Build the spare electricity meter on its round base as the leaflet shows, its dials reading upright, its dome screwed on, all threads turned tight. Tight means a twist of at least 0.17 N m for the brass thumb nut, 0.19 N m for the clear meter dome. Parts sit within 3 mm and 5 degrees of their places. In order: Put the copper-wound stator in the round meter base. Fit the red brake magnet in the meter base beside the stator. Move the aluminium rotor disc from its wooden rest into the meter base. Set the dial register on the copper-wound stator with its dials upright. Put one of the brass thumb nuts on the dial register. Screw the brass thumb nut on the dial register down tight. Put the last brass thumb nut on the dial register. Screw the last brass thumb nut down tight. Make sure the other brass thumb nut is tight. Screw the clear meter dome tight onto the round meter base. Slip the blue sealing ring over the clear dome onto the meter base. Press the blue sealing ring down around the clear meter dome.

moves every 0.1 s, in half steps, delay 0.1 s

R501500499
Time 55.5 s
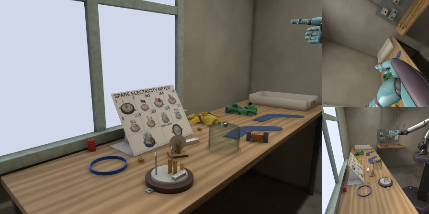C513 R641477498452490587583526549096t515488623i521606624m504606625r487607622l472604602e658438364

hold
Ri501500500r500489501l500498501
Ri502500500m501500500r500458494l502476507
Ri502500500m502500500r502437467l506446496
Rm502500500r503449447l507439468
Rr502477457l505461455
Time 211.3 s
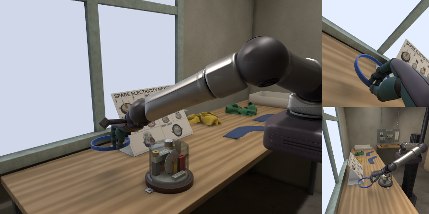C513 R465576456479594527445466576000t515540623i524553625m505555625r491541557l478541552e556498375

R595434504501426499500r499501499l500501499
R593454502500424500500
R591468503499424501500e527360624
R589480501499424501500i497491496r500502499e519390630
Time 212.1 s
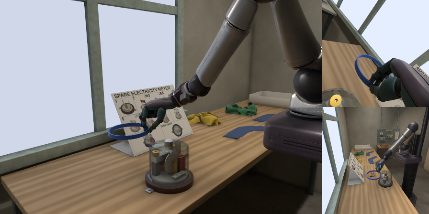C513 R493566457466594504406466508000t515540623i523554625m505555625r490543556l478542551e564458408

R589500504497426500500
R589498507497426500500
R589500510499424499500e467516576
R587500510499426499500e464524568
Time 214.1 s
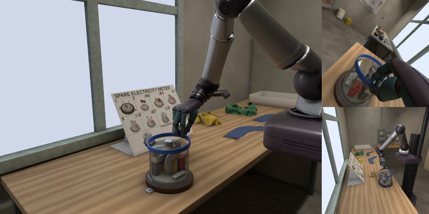C513 R521573457479595479429470436000t515540623i523554625m505555625r490543556l478542551e552465432

Rt501513495m500493497
hold
hold
R501500496
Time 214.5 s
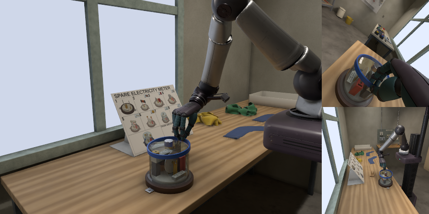C513 R520575457479596479429470436000t515540623i523553625m506555625r490543556l478542551e551467432

R497502492t501510496i499493497m500494497
R497502492495500506500t500503499i500498499m500498499
R498502493491500513500t500499500i500501500m500502500
R500504494486500517500t500498500i500504500m500504500
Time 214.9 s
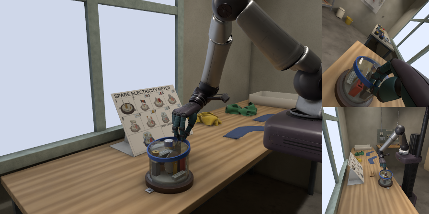C513 R520575456477595478430468437002t514537624i524554625m506555625r490543556l478542551e551467433

R498506496485500519500t500501499i500502500m500502500e480526533
R498506496485500519500t500501499i500503500m500503500
R498508496485500519500t501497499i500508500m500506500r500499501l500499501
R498508496485500519500t501494500i500510501m500508501r500499502
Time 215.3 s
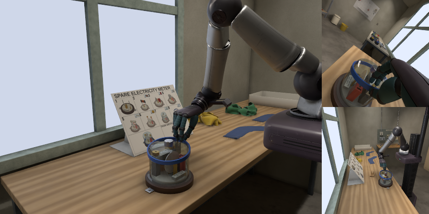C513 R519575456467590471433456440013t514531624i523558625m506559624r490543556l478542551e548471439

R498508496484500518500t502495500r500498506l501498505
R500508497484500518500t502494500i500506500m500506501r500499504l501499504
R500508497485500516500t501495500i500505500m501506500r500499506l501498504
R501508499485500516500t501496500i500505500r500499505l500499504
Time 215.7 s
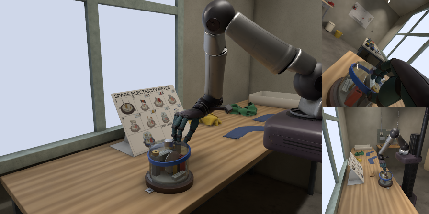C513 R518577455459584463438445444032t515521624i523568625m506568626r490541561l479539555e546476445

R503508500485500516500t501496499i500505500m500505500l500500504e495528550
R503508500486500517500t501497499m500504500e499524557
R503508500486500517500t501496499i500505500m500505500r500500501e503522558
R503508500488500516500e503524555
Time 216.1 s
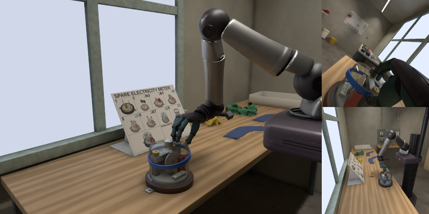C513 R518578454452576457444436449043t515515624i523573626m506574625r490540565l478539559e545480453

R503510500486500515500t501497500i500505500m500505500e503528555
R503510500488500513500m500503500e505526554
R501510501488500513500t500499501i500504500m500504500e506526552
R503510500488500513500t499500501i500503500m500503500e507526551
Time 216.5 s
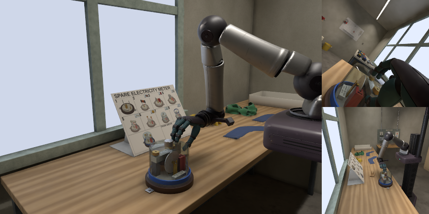C513 R518579454446569452449428453051t516512624i524578626m506578625r490540566l478539559e546484462

R503510500488500513500t499498501i500505500m500505500e509528549
R504510501488500513500e509526546
R504510501488500513500t500496500i500505500m500505500e510528548
R503510500489500512500t500496500i500503500m500503500e511530546
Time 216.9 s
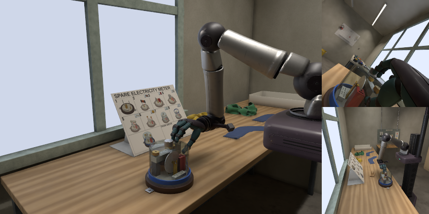C513 R518581454442562447454421459059t515510625i524584626m506584625r490540566l478539559e547488470

R503510500489500512500t500494500i500504500m500504500e513530545
R503510500489500512500t500495500m500503500e513528542
R503512500490500510500t500494500i500504500m500505500e514530543
R503512503490500510500i500503500e514528541
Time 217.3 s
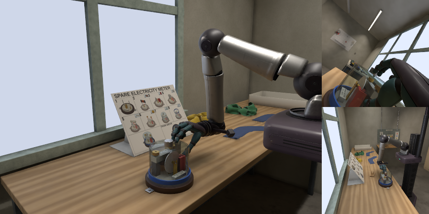C513 R518583454438555444459416463069t515504625i524588626m506588625r490540566l478539559e549493477

R504512501490500510500t500494499i500505500m500505500e516530542
R504510501490500510500m500503500e517532540
R503512500492500509500t500496500i500505500m500504500e517530538
R503512500493500510500t500499501e517530535
